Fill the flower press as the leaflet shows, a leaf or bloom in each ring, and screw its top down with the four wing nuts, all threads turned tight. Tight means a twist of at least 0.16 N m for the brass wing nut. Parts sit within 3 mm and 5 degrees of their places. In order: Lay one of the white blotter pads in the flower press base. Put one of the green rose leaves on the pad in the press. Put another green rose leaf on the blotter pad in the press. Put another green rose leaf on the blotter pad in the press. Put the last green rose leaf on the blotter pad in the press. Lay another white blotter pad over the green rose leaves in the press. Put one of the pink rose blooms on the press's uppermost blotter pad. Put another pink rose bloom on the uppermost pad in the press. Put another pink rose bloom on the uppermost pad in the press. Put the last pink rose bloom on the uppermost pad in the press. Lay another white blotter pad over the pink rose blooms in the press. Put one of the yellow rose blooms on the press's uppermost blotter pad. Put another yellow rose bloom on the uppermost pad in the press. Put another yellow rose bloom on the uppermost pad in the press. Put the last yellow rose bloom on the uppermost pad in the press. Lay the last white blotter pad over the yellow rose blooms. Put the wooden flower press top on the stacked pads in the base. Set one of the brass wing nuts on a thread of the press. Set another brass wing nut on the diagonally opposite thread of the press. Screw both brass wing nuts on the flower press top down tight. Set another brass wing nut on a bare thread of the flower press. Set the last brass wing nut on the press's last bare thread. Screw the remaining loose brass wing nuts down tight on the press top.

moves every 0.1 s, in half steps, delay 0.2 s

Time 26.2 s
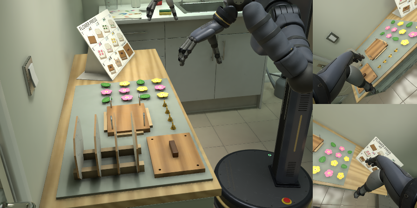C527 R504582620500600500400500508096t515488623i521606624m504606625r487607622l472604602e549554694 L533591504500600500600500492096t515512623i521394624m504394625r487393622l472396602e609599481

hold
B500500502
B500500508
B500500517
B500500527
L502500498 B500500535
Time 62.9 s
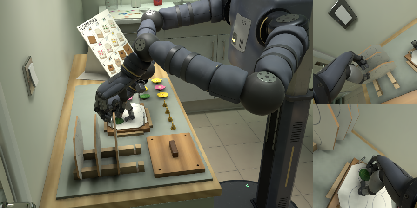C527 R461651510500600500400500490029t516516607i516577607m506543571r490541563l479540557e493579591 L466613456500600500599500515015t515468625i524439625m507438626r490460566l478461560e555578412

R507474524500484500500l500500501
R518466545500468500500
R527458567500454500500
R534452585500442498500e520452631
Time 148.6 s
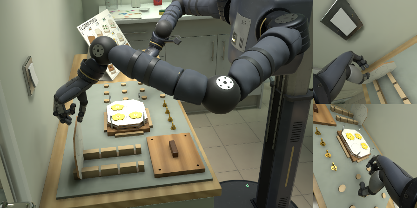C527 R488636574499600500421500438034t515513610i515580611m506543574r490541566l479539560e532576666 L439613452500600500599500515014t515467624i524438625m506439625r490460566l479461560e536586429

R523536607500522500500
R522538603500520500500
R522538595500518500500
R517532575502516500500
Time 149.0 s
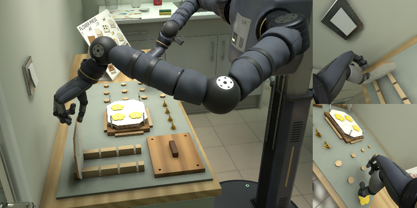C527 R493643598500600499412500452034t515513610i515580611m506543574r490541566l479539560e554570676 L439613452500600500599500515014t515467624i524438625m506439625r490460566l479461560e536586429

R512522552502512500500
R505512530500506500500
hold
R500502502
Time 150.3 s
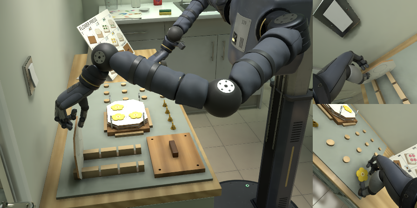C527 R496652611500600500408500460034t515513610i515580611m506543574r490541566l479539560e562567677 L439618452499600500599501515014t515467624i524438625m506439625r490460566l479461560e537589428

hold
hold
hold
hold
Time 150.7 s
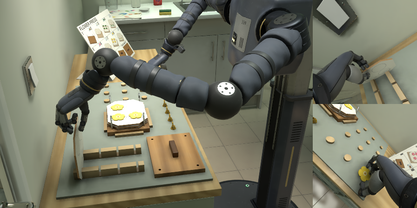C527 R496655611500600500408500461034t515513610i515580611m506543574r490541566l479539560e561567677 L439620452499600500599501515014t515467624i524438625m506439625r490460566l479461560e537590428

Rt501504497i501496497 Lt500496500i500503500m500504500
Rt501505497i501495497 Lt500495500i500504500m500505500
Lt500495500i500504500m500505500
Rt501504499i501496499 Lt500495500i500504500m500505500
Rt500501500i500495500 Lt500496500i500504500m500505500
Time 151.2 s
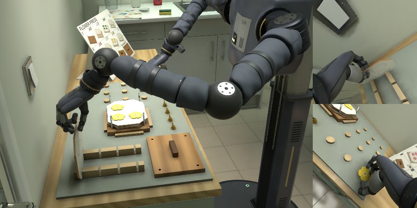C527 R496655611500600500408500461027t516517607i516576608m506543574r490541566l479539560e561567677 L439620452499600500599501515006t515463624i524442625m506443625r490460566l479461560e537589428

Rt500501499i500499499 Lt500501500i500504500m500500499
Rt500503499i500498499m500500498r500500498l500500498 Lt500500499i500505500m500499499
Rm500500497r500500497 Lt500496499i499500500m500502499
Rm500500497l501500497 Lt501490497i499501499m500505499r500500499l500500499
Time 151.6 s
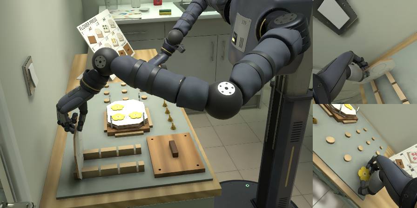C527 R496655611500600500408500461027t516518607i516576608m506543574r490541565l479539559e561567677 L439620452499600500599501515004t515464625i524446626m506444625r490460566l479461560e537589428

Rm500500497r500500497 Lt501485496i499503498m499507498r500500497l501500497
L500498498t502484495i499506498m499508497
Ri501497499m500500498r500501498l500501498 L500482500t501486495r500500497l501499497e498484496
R500498498 L502462500r500500497l501500498
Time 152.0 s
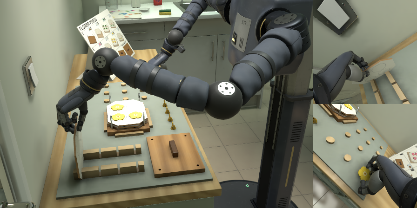C527 R496655611500600500408500461027t516518607i516576608m506543570r490540562l479539557e561567677 L439620452499600500599501515000t515461625i524445625m506445626r490460564l479461557e537589428

R498490494 L510448502498502500500i499506497l500500498
R495476484 L524446505496506498500r500500497l500500498
R490464462500498500500 L557460512490516498500
R483458439 L589480520486524497500r500499497l500499498
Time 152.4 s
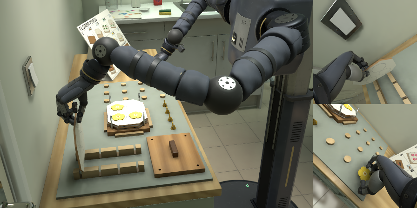C527 R495653610500600500408500461027t516518607i517576608m506543569r490541561l479540555e560567677 L440612452500600499599501514000t515461624i524445625m506446626r490460561l479460555e537586427

R477450419 L609490523482528497500
R472444407500498500500e413524474 L615492525480530497500i498506498m499508496r500499498l500499498
R470444403 L613494525482530495500
R470450401502498500500 L603494524484528495500
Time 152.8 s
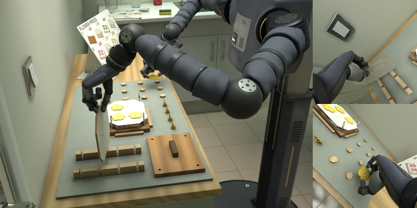C527 R491643595500600500408500460027t516518607i517576608m506543569r490541561l479540555e552571675 L460607457499599487600500496000t515461624i524445625m506446626r490459558l478459553e546584419

R470468395 L577496517488520497500m500508496r500499499l500499499
R467480391500498500500 L550500510492512496500
R465490389498496500500e398522414 L524500505496506496500
R467498389e406516404 L506500502t501487496r499499499
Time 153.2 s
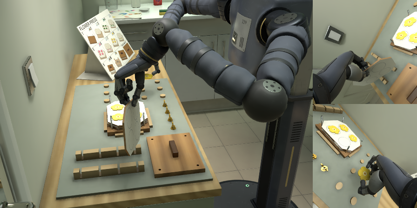C527 R485634573500600501409501459027t516518607i517576608m506543569r490541561l479540555e528576664 L480605461498597476598497478000t515461624i523445625m506446626r490458557l478458551e557583412

R467502391500498502500e416516399 Le502492498
R469506393500498502500e432518401
R474522405e448520406
R479540423500498500500
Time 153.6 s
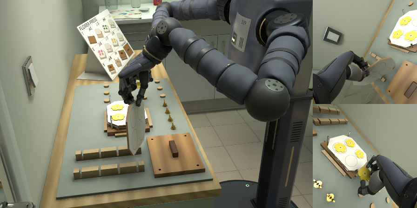C527 R477634545500600500410500456027t516518607i517576608m506543569r490541561l479540555e504582637 L482605461499597474597495477000t515461625i523445625m506446626r489457556l478458551e558581411

R486544453
R493538480
R498522496
hold
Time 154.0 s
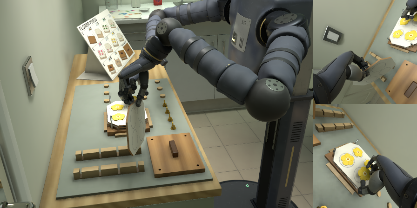C527 R474642533501600501410501456027t516518607i517576608m506543569r490541561l479540555e500587625 L482606461499597475597495477000t515461625i523445625m506446626r489457556l478458551e558581412

hold
R500500500
hold
hold
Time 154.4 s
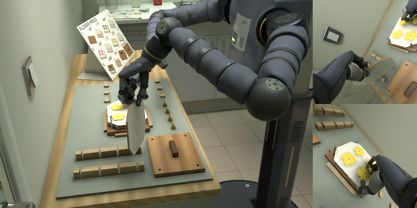C527 R474643533500600501410501456027t516518607i517576608m506543569r490541561l479540555e500587625 L482605461499597475597495477000t515461625i523445625m506446626r489457556l478458551e558581412

R500508502
R500514502
R498516502498502500500
R500514502 Lt500487495i499506498m499509495
hold
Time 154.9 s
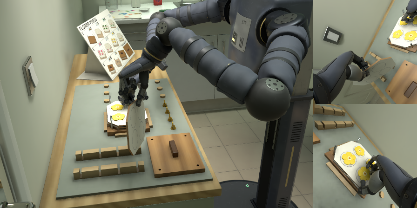C527 R474645533500600500410500456027t516518607i517576608m506543569r490541561l479540555e500589625 L482605461499597475597495477000t515461625i523445625m506446626r489457556l478458551e558581412

hold
hold
Rt500501500i500498500 L506500512492512500500
R500498500t499500500i500499500 L513500527484526499500
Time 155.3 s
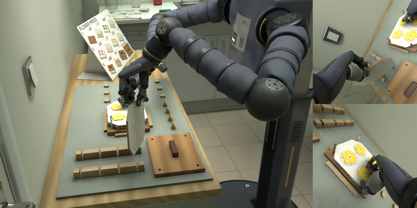C527 R474647533500600500410500456027t516518607i517576608m506543569r490541561l479540555e501590625 L482605461499597475597495477000t515461625i524445625m506446625r489457556l478458551e558581412

R500490506t499498500i500502500 L524500545474540495500
R503482514t500497501i500503501 L532502559464554494500
R507480534500498500500t500496503i499504503m500500501r500500501l500500501 L537502569458564494500
R512482558m500500503r500500502l500500502 L541502570456566494500
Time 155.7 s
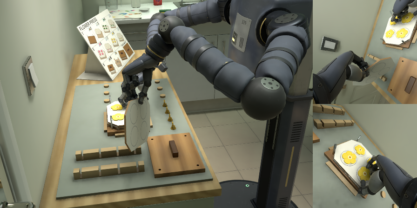C527 R474645534500600500410500456028t516517607i517577608m506543569r490541561l479540555e501589627 L485606468493592461589488456000t515461624i524445625m506446625r489457556l478458551e553581414

R515480581500498500500m500500504r500499503l500499503e537474577 L541502570456566494500
R520476595500498500500m500500504r500499503e550466590 L539504568456568494500
R522472601500496500500r500500502l501499502 L535508565456568494500
R522472601t499500500r500500502 L528512557458568494500
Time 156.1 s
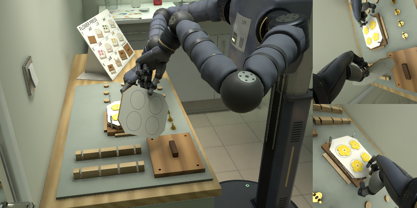C527 R476641548500600500411500455033t516514610i516580611m506543572r490541563l478540558e509583643 L493606483471575441556463426000t515461624i524445625m506446625r489457556l478458551e541578422

R518474593m500500501 L520516549458568492500
R517478581502498498500l500500501 L514520543456566492500
R513484560502496498500 L506524536456566494500
R508490540500498500500 L499528530456568494500
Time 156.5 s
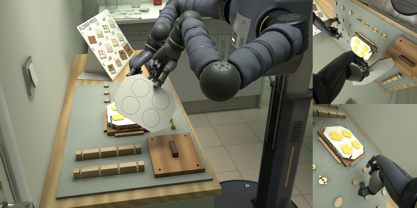C527 R480636568500600499411499454033t515514610i516580611m506543574r490540565l479539559e521578658 L497608494446559440518438424000t515461625i524445625m506447625r489457556l478458551e534577428

R503496518 L495528528456568494500e479484523
R500500504 L493528526458568494500e483480523
L493526524460564494500
L495524522462558494500
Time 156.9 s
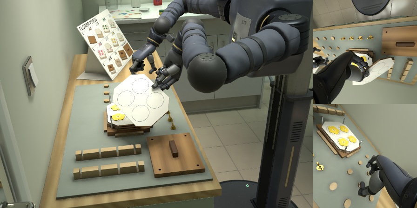C527 R482633577500600500412500452033t515514610i516580611m506543574r490540566l479539560e530575665 L496613503419542460477414455000t515461625i523445625m506447625r489457556l478458551e527573437

L497516518472544495500
L497510512482528497500
L498506504492514498500
L500500500498504500500
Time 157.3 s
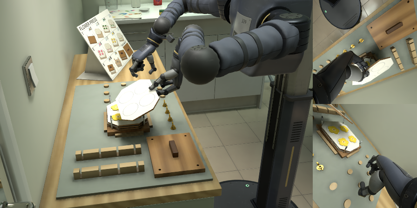C527 R482633577500600500412500452033t515514610i516580611m506543574r490540566l479539560e530574665 L494618508410539482463408488000t515461625i523445625m506447625r489457556l478458551e524570440

hold
hold
hold
Lt499487496
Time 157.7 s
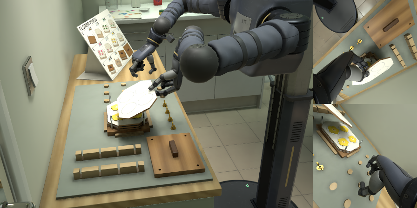C527 R482633577500600500412500452033t515514610i516580611m506543574r490540566l479539560e530574665 L494618509409539486462408494000t515461625i523445625m506447625r489457556l478458551e524570440

hold
L500500498
hold
hold
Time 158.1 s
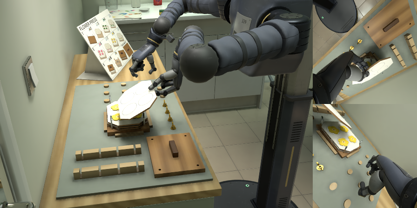C527 R482633577500600500412500452033t515514610i516580611m506543574r490540566l479539560e530574665 L494618509409539486462408494000t514462625i523446625m506447625r489457556l478458551e524570440

L502500500
hold
L494502508498500502500
L485504521498500504500
L472506541496500508500
L456508560495500512500
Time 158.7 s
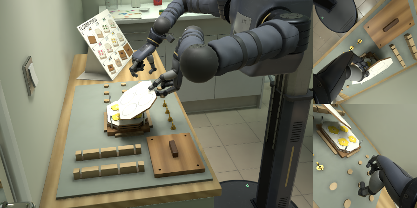C527 R482633577500600500412500452033t515514610i516580611m506543574r490540566l479539560e530574665 L493619510409538486462407495000t514462625i523446625m506447625r489457556l478458551e522570443

L457514564495502512500
L466526551496502508500
L479534531498500506500
R502498498 L490540510
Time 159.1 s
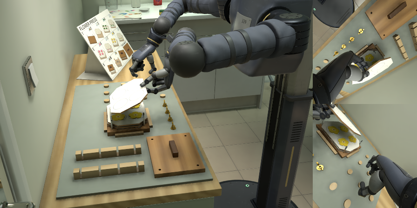C527 R482633578500600500412500452033t515514610i516580611m506543574r490540566l479539560e530574665 L484621522406530485470405499000t514462625i523446625m506447625r489457556l478458551e516573457

L498538500
L498532498
L498526500
L498526502
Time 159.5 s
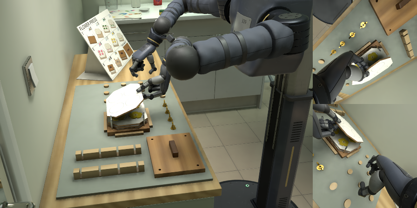C527 R482633577500600500412500452033t515514610i516580611m506543574r490540566l479539560e530574665 L482628524405528484472404499000t514462625i523446625m506447625r489457556l478458551e516577459

L498526504
R498502502 L500524504
L500524504
L500524502
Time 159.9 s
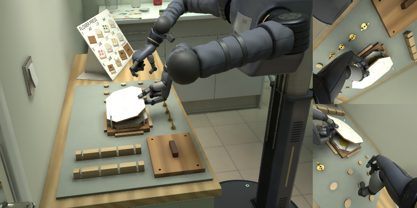C527 R482633577500600500412500452033t515514610i516580611m506543574r490540566l479539560e530574665 L483634524405528484472404499000t515461625i524444625m506448624r489457556l478458551e516580459

L500518502
hold
L500502500
hold
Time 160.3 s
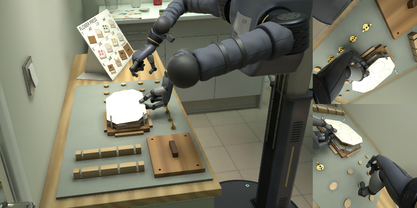C527 R482633577500600500412500452033t515514610i516580611m506543574r490540566l479539560e531574665 L484639525405528484472404499000t515461625i524444626m506447625r489457556l478458551e516583460

hold
Rt501503497i500497497 Lt499490496i499505498m500507496
Rt502511497i501489497 L500498498t500496499i500502500m500503499
Rt502511498i501489498 Lt500501500i500499500m500499500
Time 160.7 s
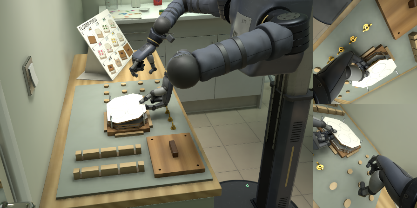C527 R482633578500600500412500452033t515514610i516580611m506543574r490540566l479539560e531574665 L484639525405528485472404499000t514461625i524445625m506446625r489457556l478458551e516583460

Rt502510499i501494499 Lt500502500i500498500m500498500
Rt500504500i500497500 L500500500t500503500i500496500m500497500
Rt499496499i500498499m500500499l500500499 Lt500504500i500495500m500496500
Ri500498500m500501500l501500500 Lt500505500m500493500r500502503l500500502
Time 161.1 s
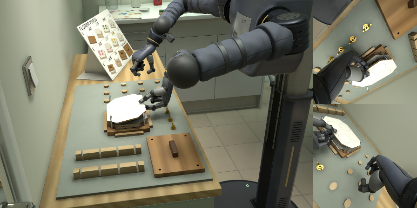C527 R482633578500600500412500452016t517525607i517569608m506543574r490540566l479539560e531574665 L484639524405528485472404499004t514463625i524444625m506445625r489457556l478458551e516583460

Rt500501500i500498500l501500500 Lm500493500r500502506l501502505
Rt501503500m500500501 Lt501501500m500493501r500501505l501503505
Rt501504500 Lm500495501l501502505
Rt500500499i500498499 Lr500500502l500500503
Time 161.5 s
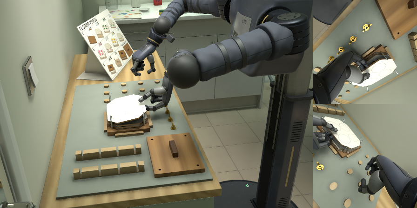C527 R482633577500600500412500452018t516523606i517567608m506544574r490540566l479539560e530574665 L484639524405528485471404499014t514468625i524439625m506440625r490459559l478459553e516583460

Rt500502499i501496499m500500498r500500499l500500499 Lm501495501l500500502
Rt500499500i500499500m500500499r500500501l499500500 Lr500500502l500500502
Rt500502500i500498500m500500499r500500499l500500499 L502502500m501496502r500500502
Rt500501501i499502501m500500501r500500501l500500501 L506504500r500500502l501500501
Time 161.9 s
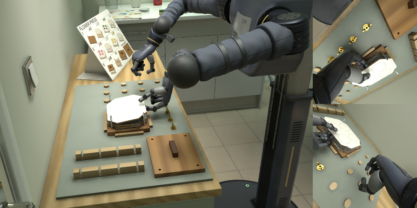C527 R482633577500600500412500452013t517526606i518565607m506543574r490540566l479539559e530574665 L484639524405528485471404499014t515468625i524439626m506438624r490459563l478460558e516583460

L510506502r500500502
L512508501
L514508501t500500499m500498501
L516506503m500498501
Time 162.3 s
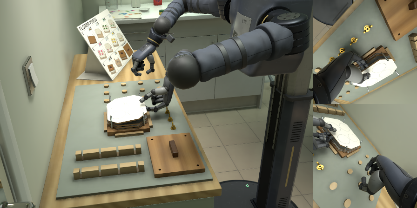C527 R482633577500600500412500452012t517528607i517566608m506543574r490540566l479539560e530574665 L485640525405528484471404499015t515468625i524439626m507437626r490459565l479461560e516584460

L510496502m500500501
L502486500m500503499
L496488498
L492494498
